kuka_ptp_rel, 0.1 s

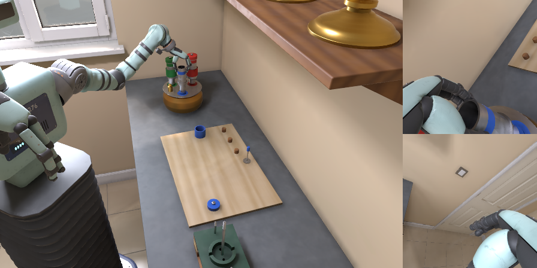R joints 124 67 -70 69 135 -121 72, 496 -261 632, 0 0 -100, 100 0 0, 81, tips 13 -10 103, 18 89 104, 3 90 105. L joints -9 55 71 81 91 -116 14, 189 752 242, 0 0 -100, -89 -46 0, 33, tips 12 -15 104, 20 -61 105, 6 -61 105. Torso joints 353. Base. Camera 841 -446 920, -33 71 -62, 91 42 0

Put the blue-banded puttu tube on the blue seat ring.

L: PTP_REL {A1 0.01, A2 -0.53, A3 -0.06, A4 0.14, A5 -0.41, A6 0.43, A7 -0.46}
L: GRIP(18.3)
